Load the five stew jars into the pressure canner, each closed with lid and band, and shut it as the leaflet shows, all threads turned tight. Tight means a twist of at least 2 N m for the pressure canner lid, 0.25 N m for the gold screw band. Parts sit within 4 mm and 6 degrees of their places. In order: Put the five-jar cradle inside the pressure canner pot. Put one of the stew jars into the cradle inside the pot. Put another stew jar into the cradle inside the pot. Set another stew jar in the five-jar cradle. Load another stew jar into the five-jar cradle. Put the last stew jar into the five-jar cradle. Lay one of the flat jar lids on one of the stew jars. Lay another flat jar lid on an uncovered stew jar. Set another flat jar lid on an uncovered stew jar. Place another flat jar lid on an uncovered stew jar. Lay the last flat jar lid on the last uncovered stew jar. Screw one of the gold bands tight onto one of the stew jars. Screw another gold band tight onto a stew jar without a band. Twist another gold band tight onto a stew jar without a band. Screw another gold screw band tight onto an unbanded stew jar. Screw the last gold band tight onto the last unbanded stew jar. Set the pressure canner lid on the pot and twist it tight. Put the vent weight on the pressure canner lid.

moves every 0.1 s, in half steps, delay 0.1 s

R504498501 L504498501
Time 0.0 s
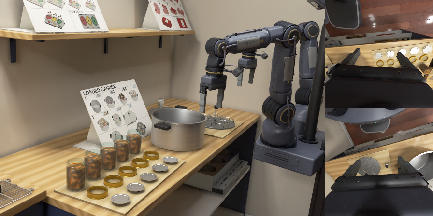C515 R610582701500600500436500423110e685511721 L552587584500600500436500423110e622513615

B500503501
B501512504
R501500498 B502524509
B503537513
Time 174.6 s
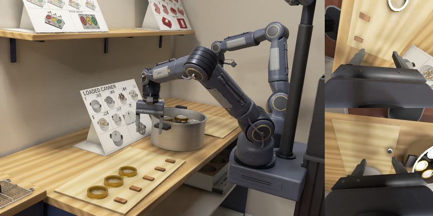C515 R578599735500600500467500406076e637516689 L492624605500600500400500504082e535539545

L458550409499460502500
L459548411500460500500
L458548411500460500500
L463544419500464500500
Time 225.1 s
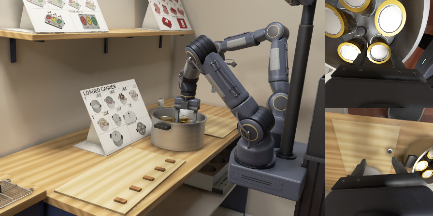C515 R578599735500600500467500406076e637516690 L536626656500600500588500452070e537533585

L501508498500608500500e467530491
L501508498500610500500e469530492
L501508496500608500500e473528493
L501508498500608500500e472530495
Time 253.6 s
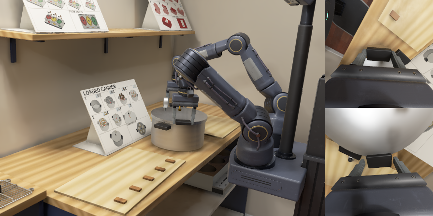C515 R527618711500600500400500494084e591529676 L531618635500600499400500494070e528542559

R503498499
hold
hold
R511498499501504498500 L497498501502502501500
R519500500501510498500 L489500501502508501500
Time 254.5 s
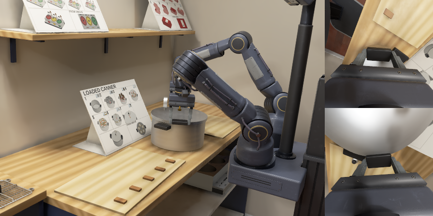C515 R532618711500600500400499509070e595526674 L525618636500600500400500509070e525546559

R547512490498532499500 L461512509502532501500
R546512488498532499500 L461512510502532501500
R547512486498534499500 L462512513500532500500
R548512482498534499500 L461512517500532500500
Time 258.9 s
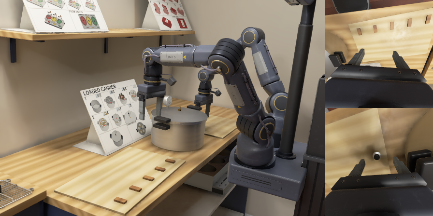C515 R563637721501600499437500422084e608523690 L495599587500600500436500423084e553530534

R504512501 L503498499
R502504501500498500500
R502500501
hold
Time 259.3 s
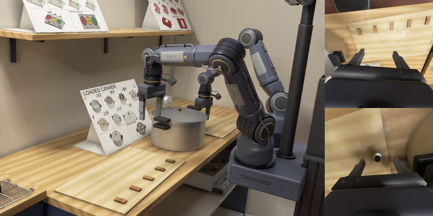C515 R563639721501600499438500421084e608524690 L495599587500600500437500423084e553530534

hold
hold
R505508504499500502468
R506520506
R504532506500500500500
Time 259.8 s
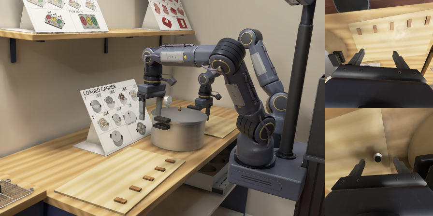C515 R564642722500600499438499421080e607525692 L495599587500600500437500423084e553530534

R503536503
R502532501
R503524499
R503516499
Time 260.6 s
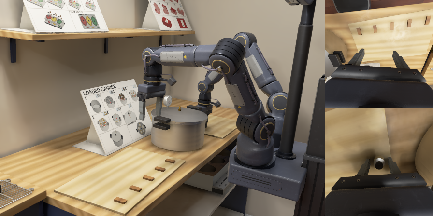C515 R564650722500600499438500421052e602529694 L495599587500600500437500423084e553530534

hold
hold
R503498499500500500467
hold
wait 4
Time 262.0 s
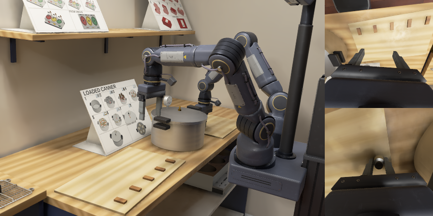C515 R564644722500600499438500421031e605526692 L495599587500600500437500423084e553530534

R502394501
R503386499e559464469
R499386496
R496386492500498500500
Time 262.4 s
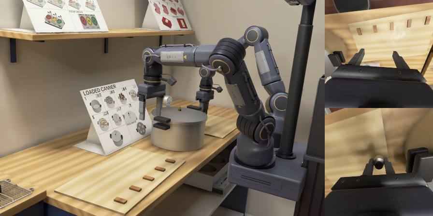C515 R564624722500600499438499421031e618518687 L495599587500600500437500423084e553530534

R486390479500494500500
R473404460500490500500
R457426438500484500500
R444448421500480500500
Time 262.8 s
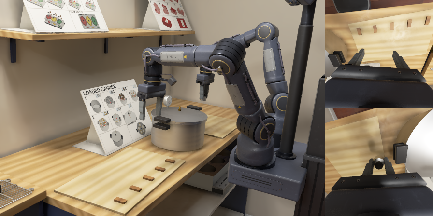C515 R560603716500600500442499418031e625515683 L495599587500600500437500423084e553530534

R439472411500478500500
R437490408500476500500
R434496405498476499500
R432498404500476500500
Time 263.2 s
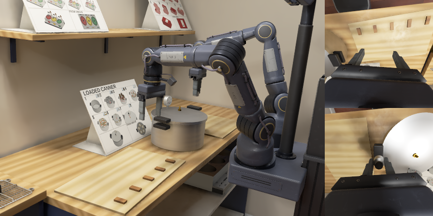C515 R547598698500600500457500410031e617516677 L495599587500600500437500423084e553530534

R437498408499478502500
R445500417499478502500e453512464
R458498436499482502500
R467498452500488500500
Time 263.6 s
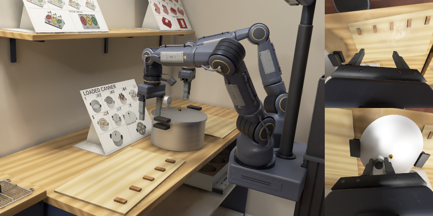C515 R533598678501600500473500404031e608518670 L495599587500600500437500423084e553530534

R480498470500492500500
R488500484
R495498490499498502500
hold
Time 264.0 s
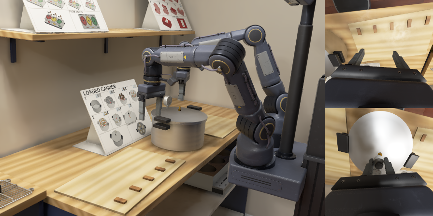C515 R529598673501600500477500403031e605519668 L495599587500600500437500423084e553530534

hold
hold
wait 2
R504510501
R503522503
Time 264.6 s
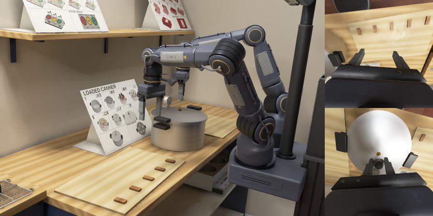C515 R529598673500600500477500403031e605519669 L495599587500600500437500423084e553530534

R503530503
R501528503
R504526501
R504520501
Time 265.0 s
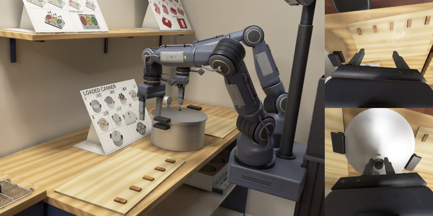C515 R529604673500600500477500403031e603520669 L495599587500600500437500423084e553530534

R502518501
R503518499
R504516501
R504510501
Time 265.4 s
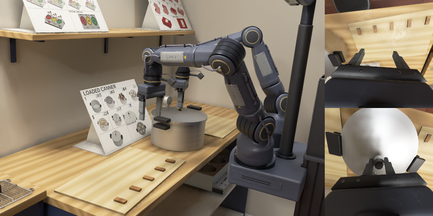C515 R529609673500600500477500403031e602521669 L495599587500600500437500423084e553530534

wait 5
R502502501500500500525
hold
hold
hold
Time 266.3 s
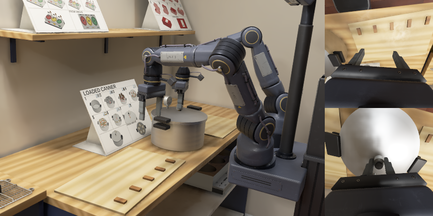C515 R529609673500600500477500403031e602521669 L495599587500600500437500423084e553530534

hold
hold
hold
hold
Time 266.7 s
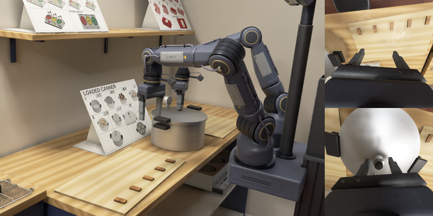C515 R529610673500600500477500403056e601521669 L495599587500600500437500423084e553530534

R504490501
R504476501
R506454500
R513432498
R530418493
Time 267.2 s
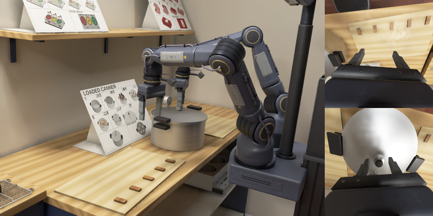C515 R530603673500600500477500403056e605519669 L495599587500600500437500423084e553530534

R552420488
R564434485
R561450488
R549464491
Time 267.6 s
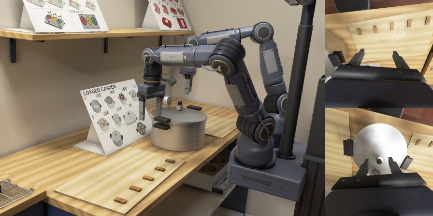C515 R541587670500600500477500403056e618514670 L495599587500600500437500423084e553530534

R539472491
R527480494
R518488497
R511492499
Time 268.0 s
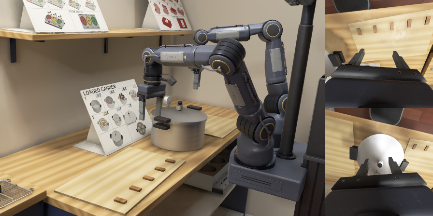C515 R547583669500600500477500403056e625513672 L495599587500600500437500423084e553531534

R506496500
hold
hold
hold
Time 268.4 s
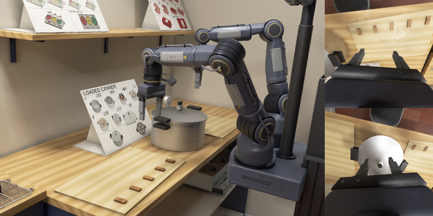C515 R547582669500600500477500403056e625513672 L495599587500600500437500423084e553531534

hold
hold
hold
hold
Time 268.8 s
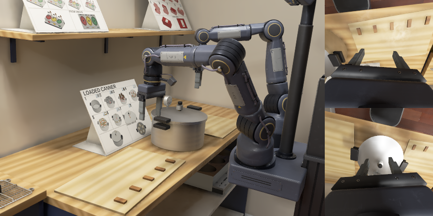C515 R547582669500600500477500403056e625513672 L495599587500600500437500423084e553530534

hold
hold
hold
hold
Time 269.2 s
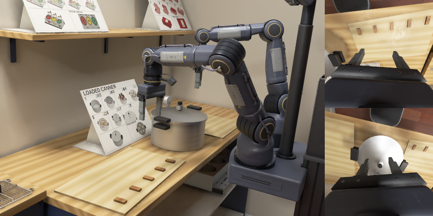C515 R547582669500600500477500403056e625513672 L495599587500600500437500423084e553530534

done
